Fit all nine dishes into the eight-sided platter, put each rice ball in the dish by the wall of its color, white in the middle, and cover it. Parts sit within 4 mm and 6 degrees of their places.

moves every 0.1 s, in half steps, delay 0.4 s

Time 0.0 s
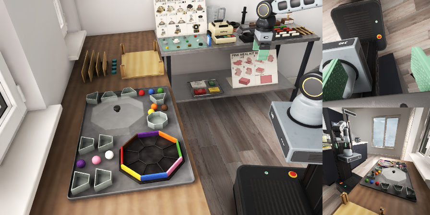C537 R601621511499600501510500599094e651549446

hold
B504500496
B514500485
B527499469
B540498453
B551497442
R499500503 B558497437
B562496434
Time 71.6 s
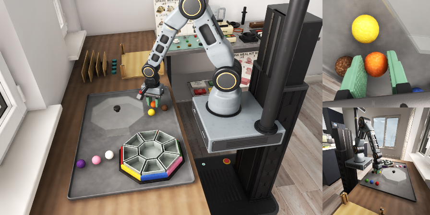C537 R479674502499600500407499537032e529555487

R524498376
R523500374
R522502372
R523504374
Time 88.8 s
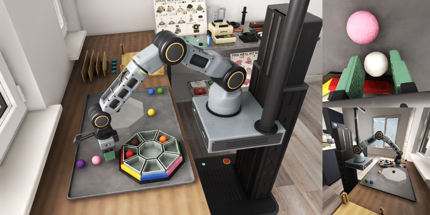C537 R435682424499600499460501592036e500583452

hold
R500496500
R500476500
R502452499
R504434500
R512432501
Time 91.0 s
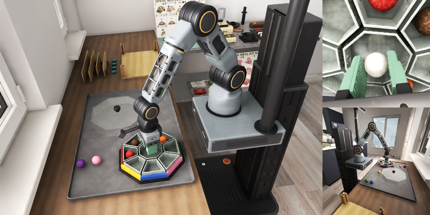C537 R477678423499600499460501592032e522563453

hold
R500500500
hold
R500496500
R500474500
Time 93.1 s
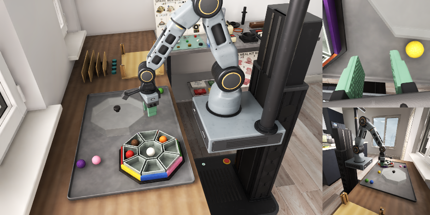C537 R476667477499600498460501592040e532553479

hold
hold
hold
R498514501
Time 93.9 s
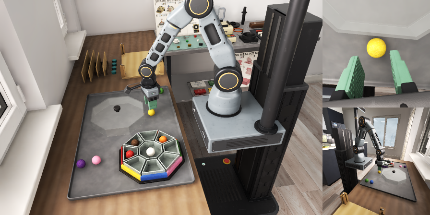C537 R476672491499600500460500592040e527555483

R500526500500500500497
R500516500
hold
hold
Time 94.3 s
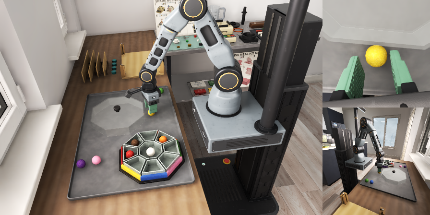C537 R476679491499600500460500592040e521558484

R500500500500500500496
R500500500500500500497
hold
R500500500500500500497
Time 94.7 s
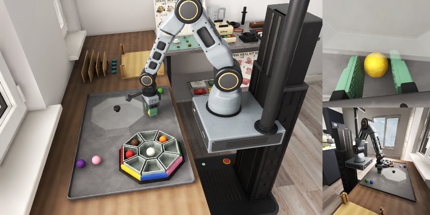C537 R476682491499600500460500592039e519559484

hold
hold
R500496500
R500474500
R500450500
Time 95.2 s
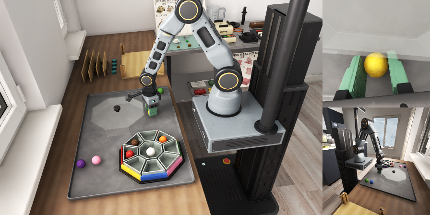C537 R476682491499600500460500592033e519560484

R500434500
R499432494
R495442466
R491456432
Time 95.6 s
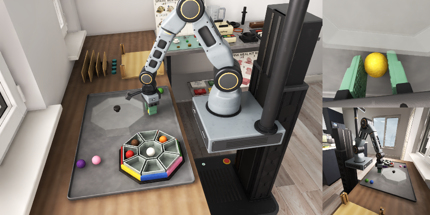C537 R476679491499600500460500592032e521558484

R487476405
R487492391
R486500382
R485502381
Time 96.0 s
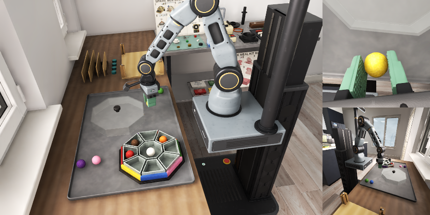C537 R475664484499600500460500592032e533553480

R485502381
R485502381
R485502381
R484502381
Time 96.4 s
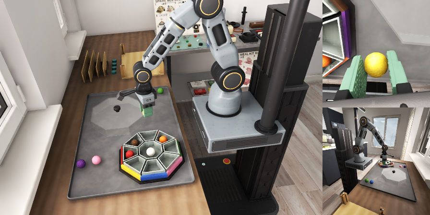C537 R471663460499600500460500591032e531554472

R484502381
R485504383
R486510389
R489520404
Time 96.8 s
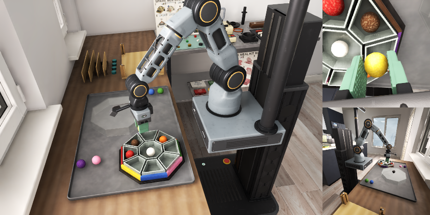C537 R468663434499600500460500592032e526557462

R493536436
R495548469
R497550490
R498542496
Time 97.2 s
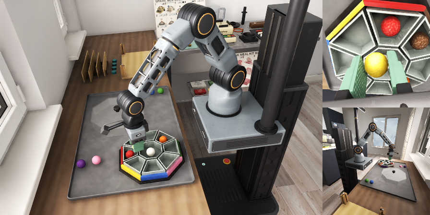C537 R465665411499600500460500592032e521564450

R500526500
hold
R501500502
hold
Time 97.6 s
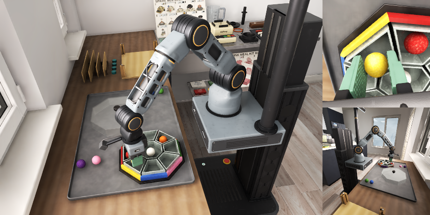C537 R464675407499600499460500592032e517570446

R500500500500500500508
hold
hold
hold
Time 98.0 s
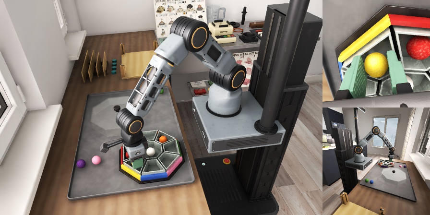C537 R464676407499600499460500592032e516570445

hold
hold
R498496501
R488476502
R472458504
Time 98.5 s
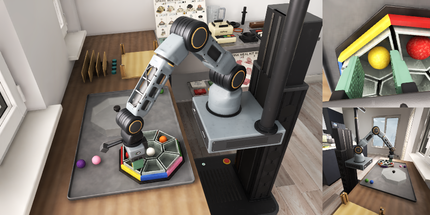C537 R464676407499600499460500592040e516570445

R438462506499500503500
R405478510498500505500
R386492512498500505500
R382498514497500506500
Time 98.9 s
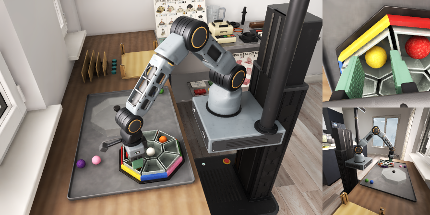C537 R463672407499600499460500592040e517569447

R378500514497500506500
R380502513498500505500
R386508512498500505500
R397514510498500505500
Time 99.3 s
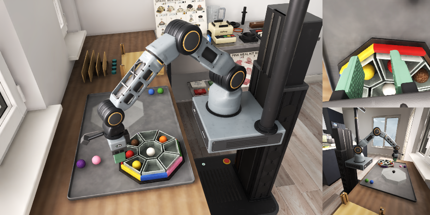C537 R442668409496600498460500591040e507578448

R427526508
R459536504497500504500
R482526501
hold
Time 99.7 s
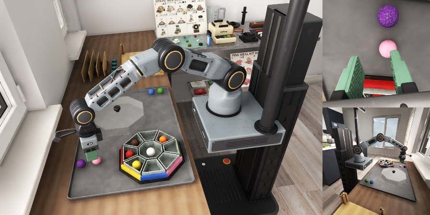C537 R417669413493600497460500592040e494597448

hold
hold
R500516500
R500532500
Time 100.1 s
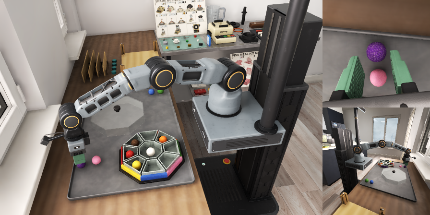C537 R409674414491599495460501592040e490606448

R500538500
R500532500500500500497
R500520500500500500496
hold
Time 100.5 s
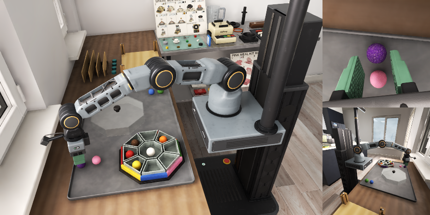C537 R410676414491599495460500592040e490607448

R500500500500500500497
hold
R500500500500500500497
hold
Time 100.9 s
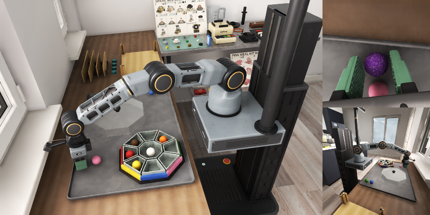C537 R409682414491599495460500592036e489610447

hold
R500496500
R500472500
R503446501
R506430503
R515434508
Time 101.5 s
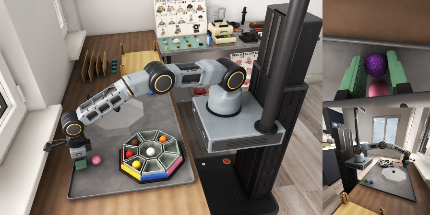C537 R409682414491599496460500592032e489610447

R540448519501500497500
R568470534503500496500
R592486544503500496500
R606494549503500496500
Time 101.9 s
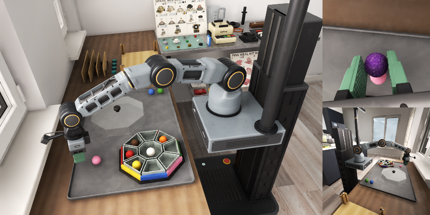C537 R411669414491599495460500591032e492600449

R614498555502500495500
R615500556502500495500
R615500556502500495500
R616500555502500495500
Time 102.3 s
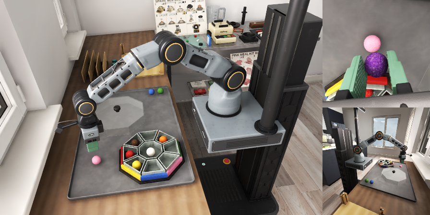C537 R429665422493600497460500592032e503578454

R611502554503500494500
R608506553
R589518543503500496500
R562536530
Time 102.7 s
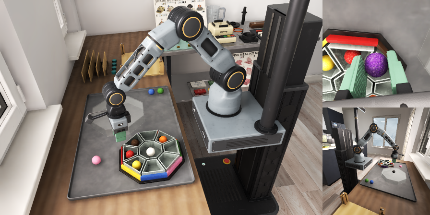C537 R453665434496600498460501591032e518563460

R534546516
R513546507501502497500
R503534501
hold
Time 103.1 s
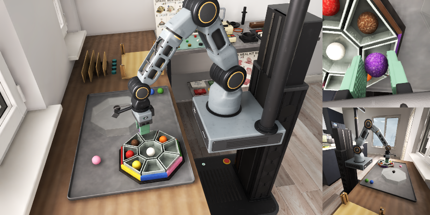C537 R472669443498600499460500591032e527557465

R500502500
R500500500
R500500500500500500508
hold
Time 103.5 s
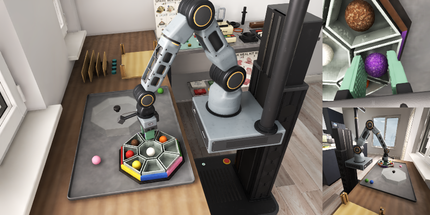C537 R474676444499600499460500592032e523559463

hold
hold
hold
R499484503
R499460507
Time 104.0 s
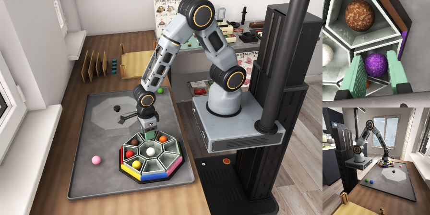C537 R474676444499600499460500592040e523559463

R504454532
R509464568
R513480595
R515492608
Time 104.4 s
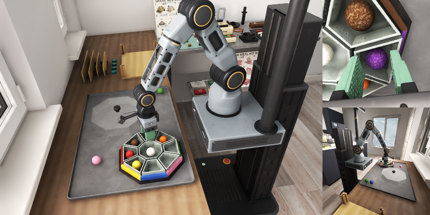C537 R474673444499600499460500592040e526557465

R513500613
R514500615
R515500617
R515500617
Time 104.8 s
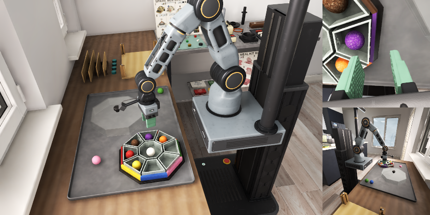C537 R476667459499600499460500592040e533553473

R515502617
R515502617
R514500618
R514500618
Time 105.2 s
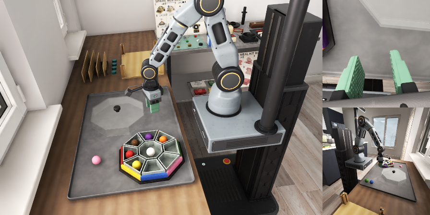C537 R480666484499600499460500592040e535552481

R514502615
R514502615
R512510610
R510520590
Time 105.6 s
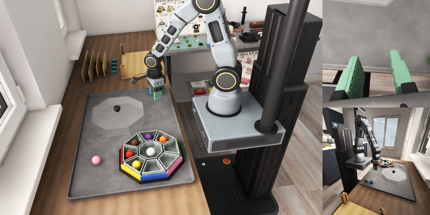C537 R483667509499600499460500592040e535553489

R506532562
R502540533
R499532512
R499514503
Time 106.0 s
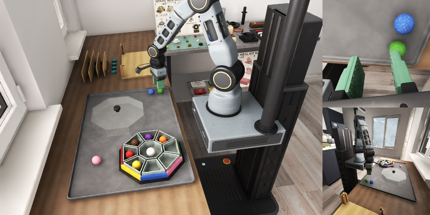C537 R486668533499600499460500592040e532556499

hold
hold
R499516498
R500532500
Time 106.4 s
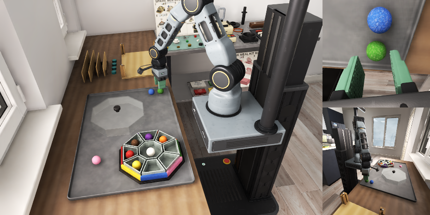C537 R487674539499600500460500592040e529559504

R500538500
R500530500500500500497
R500518500500500500496
R500506500
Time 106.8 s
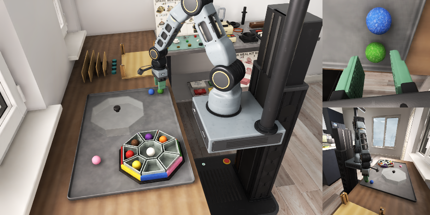C537 R487677539499600500460499592040e527561505

hold
hold
R500500500500500500497
hold
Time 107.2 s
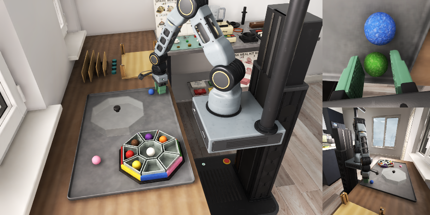C537 R487682539499600500460500592040e525563507

R500500500500500500497
hold
hold
R500496500
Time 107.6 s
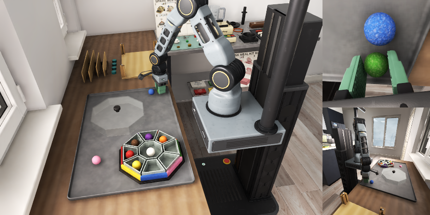C537 R487682539499600500460499592033e525563507

R500472500
R501446497
R502432492
R503432480
R505448445
R509472407
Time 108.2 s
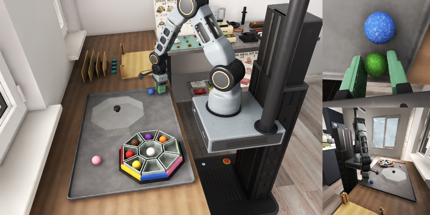C537 R487678539499600500460499592032e528560504

R511490385
R513498377
R514500374
R515500376
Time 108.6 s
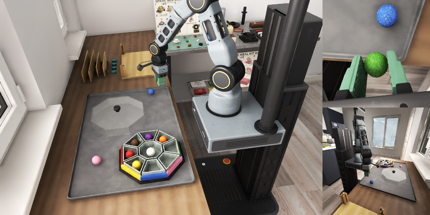C537 R488666530499600500460499592032e536553494

R515500376
R514502374
R512502375
R513500373
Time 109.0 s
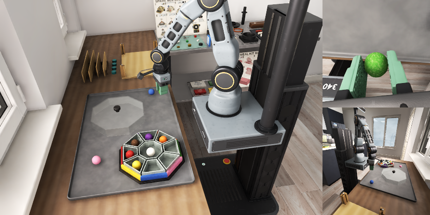C537 R490665504499600501460499592032e543550483

R512500375
R512502375
R513502373
R512500375
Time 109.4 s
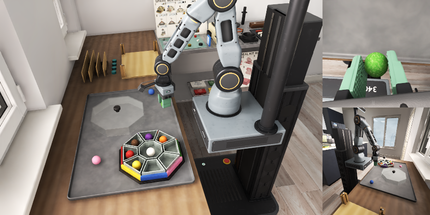C537 R493665477499600501460499592032e547549477

R510502376
R509508382
R508526409
R505540438
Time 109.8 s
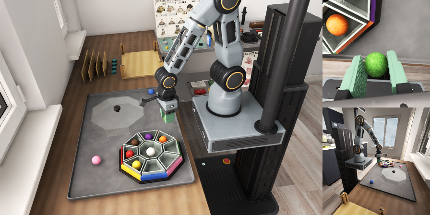C537 R496665450499600500460499592032e545550471

R502548470
R501544488
R499526498
R500510500
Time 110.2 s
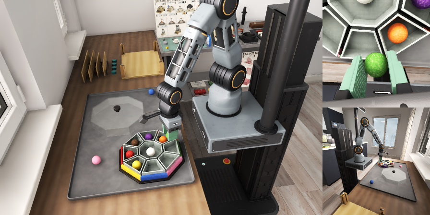C537 R497668428499600500460500592032e539553461

hold
hold
R500500500500500500508
hold
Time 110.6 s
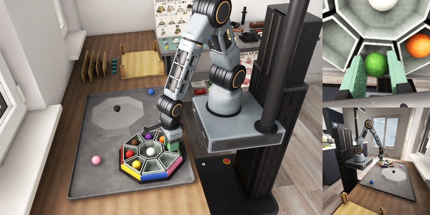C537 R498676425499600499460500592032e534556457

hold
hold
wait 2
R498488508
R495464521
